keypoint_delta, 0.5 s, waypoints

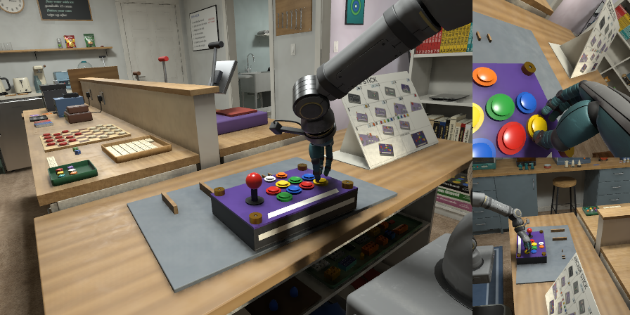R 179 266 651, 0 100 0, 55 0 83, 24, tips 13 20 105, 20 57 106, 5 57 105. Base. Camera 358, -2 31 95, 100 6 0

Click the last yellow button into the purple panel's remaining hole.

R499503499506501509496501493t500507499i499495499m500497499 B500500500
